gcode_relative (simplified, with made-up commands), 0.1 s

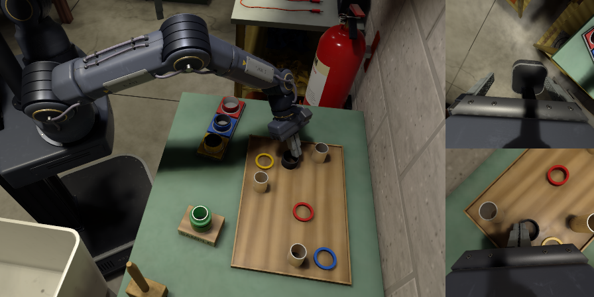R 616 -433 51, 12 -48 -87, -97 -25 0, 2. L 416 158 243, 0 0 -100, 0 -100 0, 110. Base. Camera 168 -881 870, 25 54 -80, 90 -43 -1

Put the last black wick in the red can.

T1 G91 G1 X0.5 Y0.9 Z9.9 A-0.4 B0.3 C0.0 S0.4
